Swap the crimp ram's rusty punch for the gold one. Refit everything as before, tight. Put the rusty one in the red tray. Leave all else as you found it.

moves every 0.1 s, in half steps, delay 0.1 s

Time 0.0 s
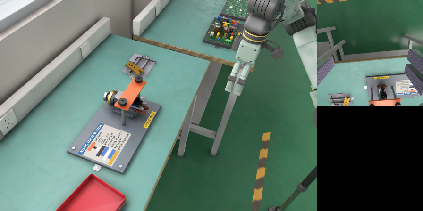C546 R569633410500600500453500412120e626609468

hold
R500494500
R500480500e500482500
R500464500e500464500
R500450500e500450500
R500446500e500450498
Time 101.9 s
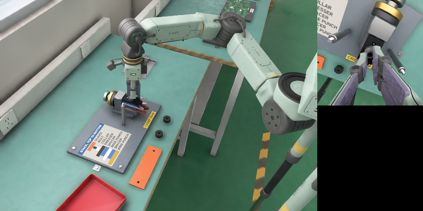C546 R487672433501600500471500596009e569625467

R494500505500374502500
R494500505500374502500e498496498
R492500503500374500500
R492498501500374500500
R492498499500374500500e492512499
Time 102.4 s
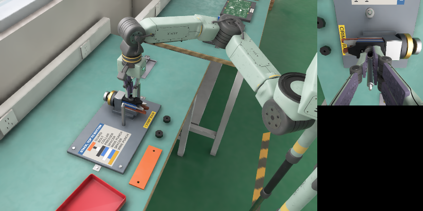C546 R486672434500600500401500517009e567627467

R494498497500374500500e500484496
R494498497500374500500
R495498494500374500500
R495498494500376500500
R497498492500372500500
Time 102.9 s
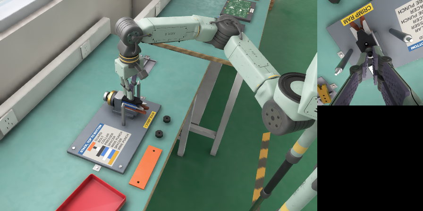C546 R484672433500600500441500419009e566627467

R499498492500374500500
R499498494500384500500
R502498496500424500500
R500500498500468500500
hold
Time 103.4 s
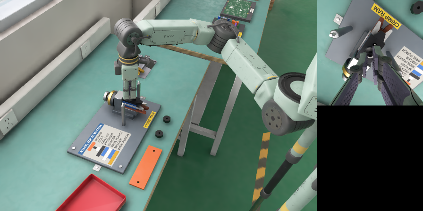C546 R484672432500600500526500403009e564630467

hold
R500500500500504500509
R500500502500514500500
R500498504500552500500
R501498506500594500500e510470499
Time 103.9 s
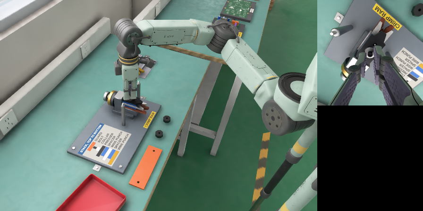C546 R484672432500600500519500402018e565630467

R501500506500620500500e516450496
R503500506500626500500
R505500506500624500500
R505500506498624500500
R506500503498622502500
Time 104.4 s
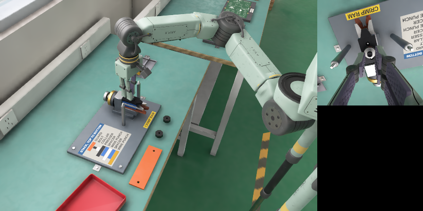C546 R484672433500600501425501434018e568621466

R506500503500624500500e510486501
R506500501500622500500
R506500499500624500500
R508500497500624500500
R506500497500624500500
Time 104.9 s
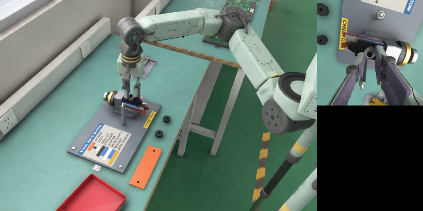C546 R486672434500600500407500536018e570615465

R506500495500622500500e508482495
R503500494500626500500e502506502
R503500494498622500500e502508504
R501500494500624500500e498508502
R499500494500622500500e496504500
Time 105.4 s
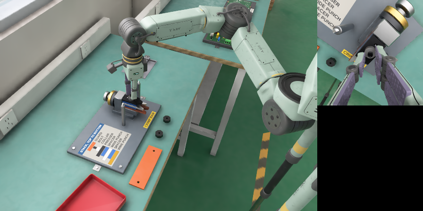C546 R487672432500600500488500599018e571614465

R497500492500626500500
R495500494500626500500e496500498
R495500494500616500489e494504499
R498502496500582500500
hold
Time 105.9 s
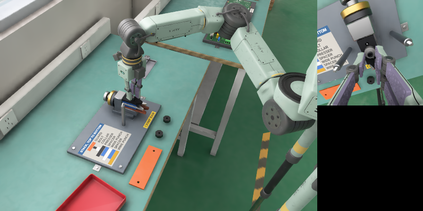C546 R486672431500600500581500559013e570614464

R502500502500468500500
R504498504500416500500
R504498504500392500500
R503498506500388500500
R503498506500386500500
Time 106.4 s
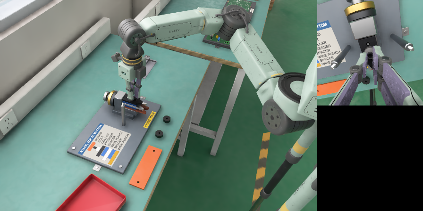C546 R487672431500600500552500586009e570617466

R501498506500386500500
R501498506500384500500
R499498506500384500500
R497498506500384500500
R496498504500386500500
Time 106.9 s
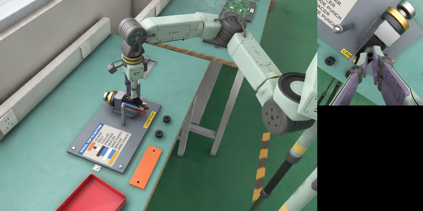C546 R487672433500600500455500589009e569623467

R494498505500388500500
R494498503500386500500e494506499
R494498503500386500500e500492498
R494498501500386502500
R494498501500388500500
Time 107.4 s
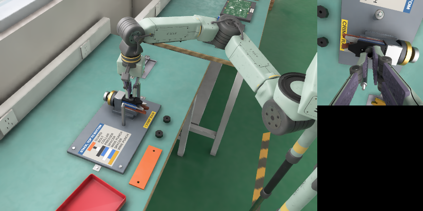C546 R485672434500600500400500499009e568626467

R494498499500386500500e490508497
R494498497500386500500e498488496
R496498496500386502500
R496496496500384502500
R497496494500384500500
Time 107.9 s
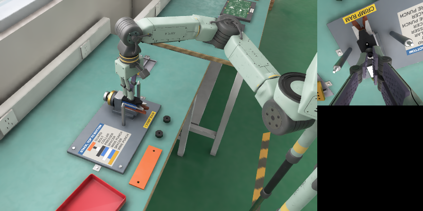C546 R484672433500600500439500421009e566626467

R497496494500388500500
R499494494500394500500
R500494496500428502500
hold
R500502500500496500500
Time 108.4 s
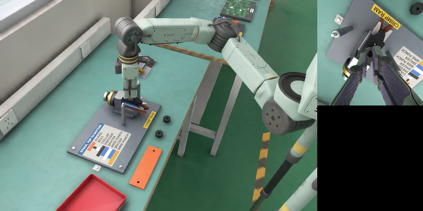C546 R484671432500600500526500403009e565629467

hold
R500500500500500500515
hold
hold
hold
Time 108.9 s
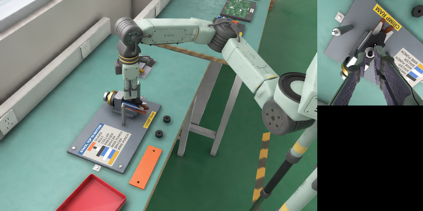C546 R484671432500600500526500403022e565629467

hold
hold
R500500500500502500526
R502500500500510500500
R502500500500524500500
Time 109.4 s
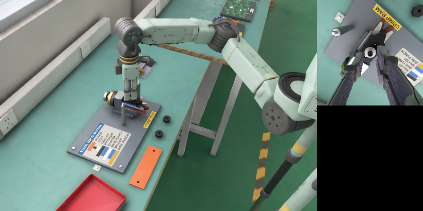C546 R484671432500600500523500403028e565629467

R506500499500544500500
R508500501500562500500
R508506501500568500500
R508512501500562500500
R506526499500546500500
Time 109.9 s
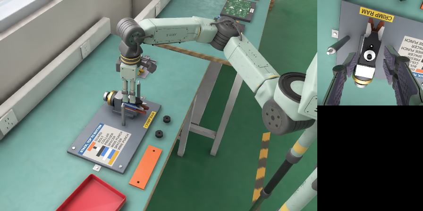C546 R485672432500600501475500403050e567628467

R504536500500528500500
R502544500
R500542500
R500530500
R500516500498500500476
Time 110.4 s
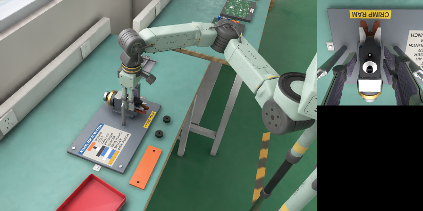C546 R486682432500600501463501407050e568632468

R500506500
R500502500500500500500
R500500500
hold
hold
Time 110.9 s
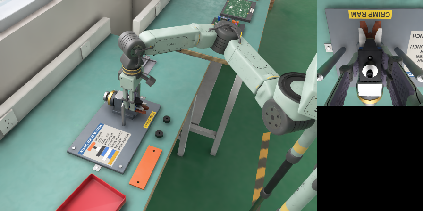C546 R486683432500600500463500407033e568632468

hold
R500500500500500500492
hold
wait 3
R500492500
R500482500
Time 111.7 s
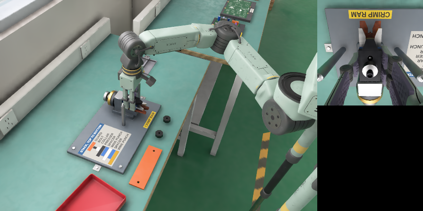C546 R486683432500600500463500407033e568632469

R500464500
R500452500
R500442500
R500438500
R500440498
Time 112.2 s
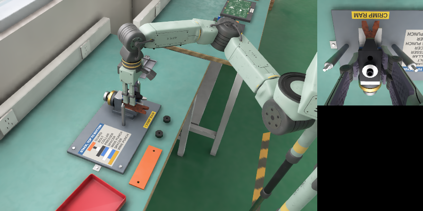C546 R486673432500600500463500407033e568626467

R502442502
R511450513500502500500e516460496
R527454529500504500500e538450502
R553468559500508500500e572464516
R578484584500512500500e596488528
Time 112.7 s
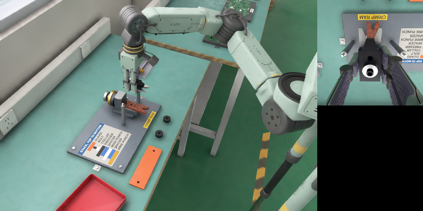C546 R488661434500600500462500408033e571619467

R587508595500514500500
R580530586500514498500
R566566571500514498500
R550594557500512498500
R541612544500512500500
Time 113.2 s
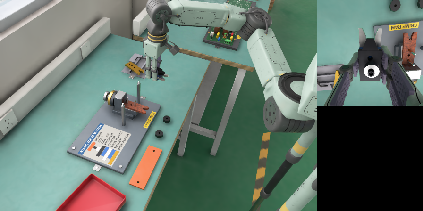C546 R509669456500600500450500413033e597625475

R532608535500512500500
R522586522500508500500
R513566513
R504544504
R502536502
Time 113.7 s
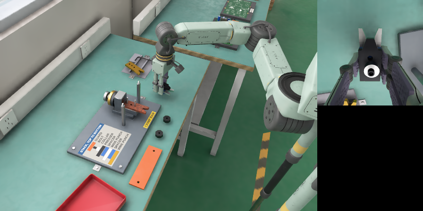C546 R515691463500600500445500417033e604635476

R500524500
R500514500500502500500
R500502500
R500502500500500500515
hold
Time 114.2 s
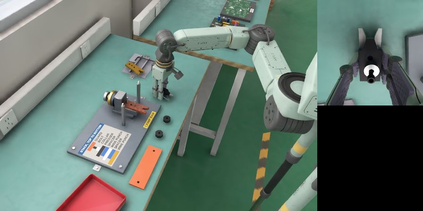C546 R515698463500600500444500417033e604638477

hold
hold
hold
hold
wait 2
R500492500
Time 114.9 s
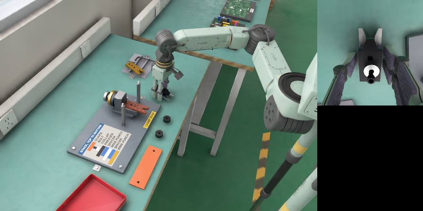C546 R515698463500600500444500417048e604638477

R500480500
R500462500
R500448500
R498434496
R493426491500498500500
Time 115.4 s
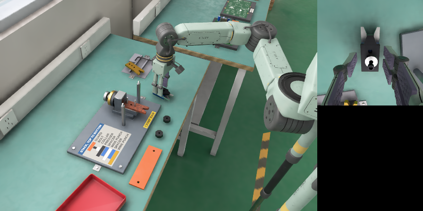C546 R515687463500600500444500417048e604632476

R481418476500494500500
R467410457500490500500
R451416437500488500500
R439426424500486500500
R428450411500486500500
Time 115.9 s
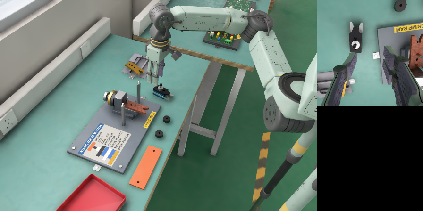C546 R505666451500600500452500412048e591621473

R425476404500486498500
R428504409500486500500
R442526428500488500500
R465536456500492502500
R486534481500494502500
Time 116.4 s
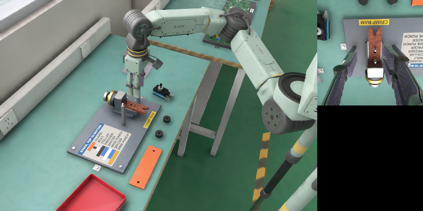C546 R489667431501600501461501408048e571620467

R497522494
hold
hold
R500500500
R500502500
R500510500
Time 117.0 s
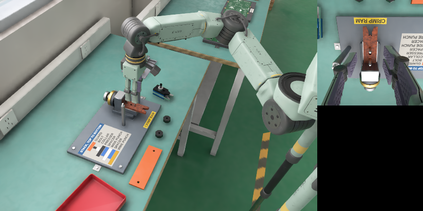C546 R489670431500600500463500407048e571622467

R500522500
R500538500
R500552500
R500554500
R500546500498500500500
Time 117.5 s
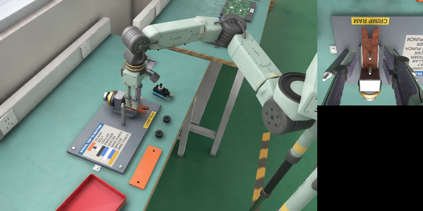C546 R489680431500600500463500407048e571626469

R500530500
R500518502
hold
hold
hold
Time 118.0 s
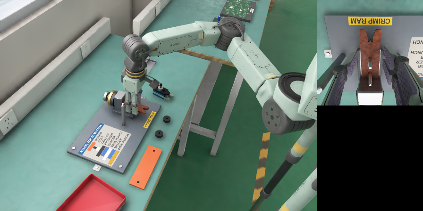C546 R489684431500600500463500407048e571629469

R500500500500500500479
hold
hold
hold
hold
hold
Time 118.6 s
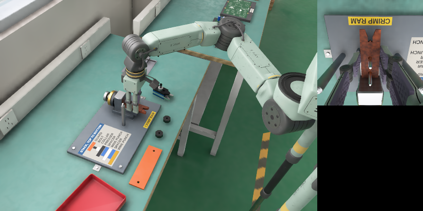C546 R489684431500600500463500407034e571629469

hold
hold
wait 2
R500492500
R500480500
R500462500
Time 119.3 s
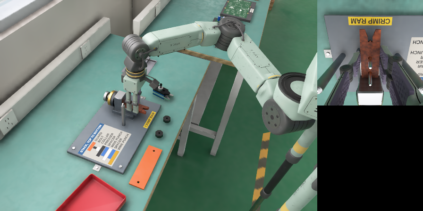C546 R489684431500600500463500407033e571628469

R500448500
R500440500
R500440498
R500442498
R497444490500504500500
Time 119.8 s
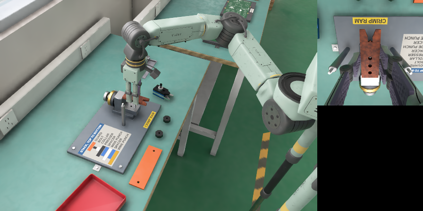C546 R489670431500600500463500407033e571621467

R490456465500520500500
R480468432500536500500
R471484397502552500500
R464496375500564500500
R463508367498568500500e425468438
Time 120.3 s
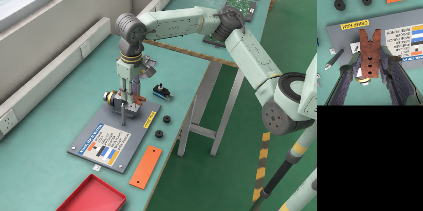C546 R484662415500600501438500422033e559613459

R463516367498570500500e424478434
R461526365498574500500e414508431
R461536363498574500500e412522427
R462544369500572500500
R464544369500572502500
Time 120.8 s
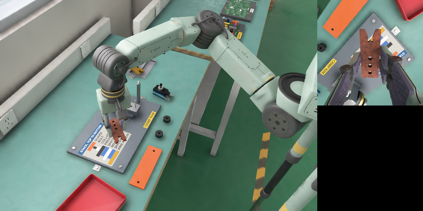C546 R475668380501600500404501473033e538613440

R464544369500572502500
R464542373498570502500
R464544373498570502500
R465542379498568502500
R471532405500552502500
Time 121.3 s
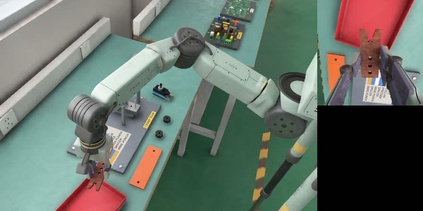C546 R465680347501600500406500535033e522616413

R481520440500534502500
R491510473498518500500
hold
hold
hold
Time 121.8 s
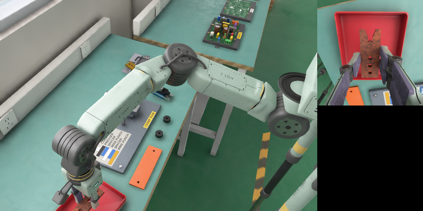C546 R462683336500600500416501555033e520618406

R500508500
R500520500
R500536500
R500546500
R500546500
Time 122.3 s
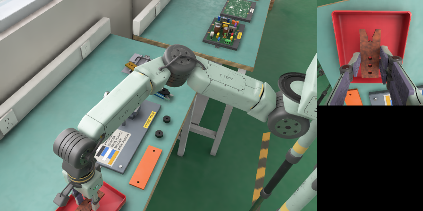C546 R462689336500600500416501554033e519621406

R500540500
R500526500500500502500
R500514500
R500506500
R500502500500500500510
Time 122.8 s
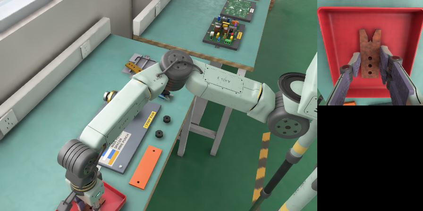C546 R462696336500600500416500554033e518624406

hold
hold
hold
hold
hold
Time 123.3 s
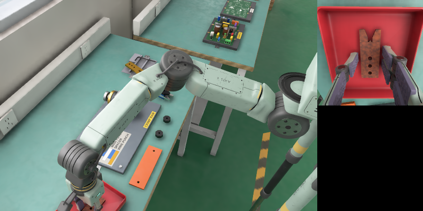C546 R462696336500600500416500554043e518624406

hold
R500492500
R500480500
R500462500
R500448504
R502440516500496500500
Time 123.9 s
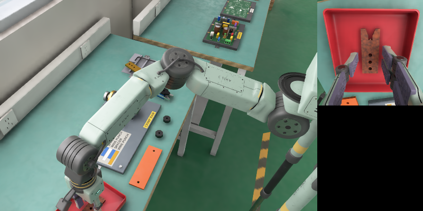C546 R462690336500600500416500554043e519621407

R504442534500492500504
R508450570502484500500
R511456601500476500500
R515460621500472498500
R516460625500470498500
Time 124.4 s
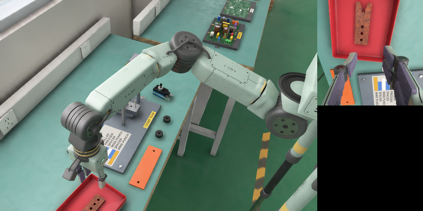C546 R464677356499600500408499540047e527614422

R516462625502470498500
R516462629502470500500
R516462631500470500500
R517462633500468498500
R516466631502468498500
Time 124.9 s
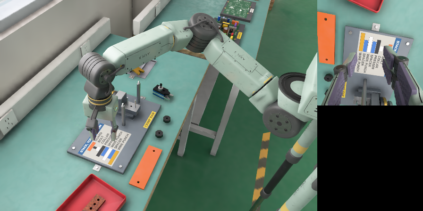C546 R469667388499600499401500514047e541612443

R514472631502468500500
R514482629502470500500
R516492631502470498500
R517500635502468498500
R517508635500468500500
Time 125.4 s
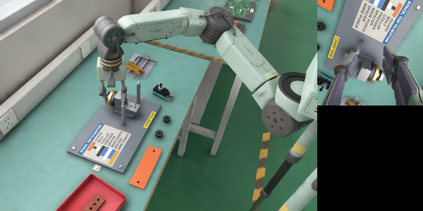C546 R472662419500600500401500490047e553613454

R515516637500468500500
R517522633500470500500
R516528631502470500500
R516530627502470500500
R516534631502468500500
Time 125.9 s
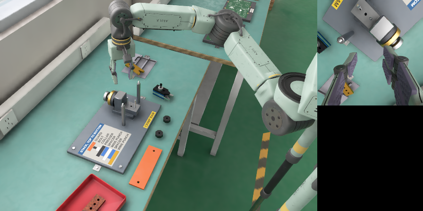C546 R477668456500600499408500461047e566621465

R516538631502468500500
R516542629502468500500
R514544627502468502500
R513542621502470502500
R515540617502472500500
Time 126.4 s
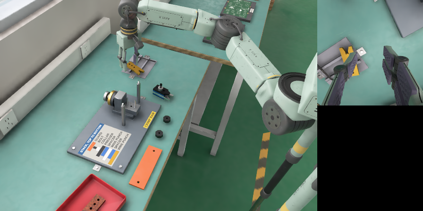C546 R481679489500600499422499437047e568629468

R510530589502478500500
R506520558502484500500
R501510524
R499502508
hold
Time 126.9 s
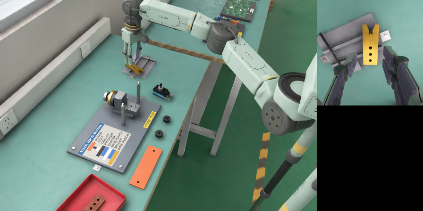C546 R483684503500600500431500428047e565632467

hold
R500512498
R500524498
R500540498
R500546498
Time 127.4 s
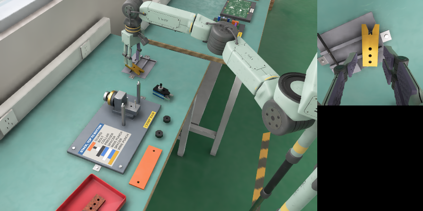C546 R483686503500600500430500428047e566633468

R500538500
R500522500
hold
R500504500
hold
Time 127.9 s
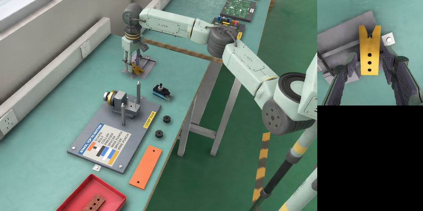C546 R483693502500600500430500428048e566636468

R500500500500500502478
hold
hold
hold
hold
hold
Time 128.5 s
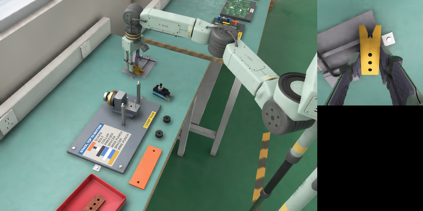C546 R483693502499600500430500428034e567636469

hold
hold
hold
hold
hold
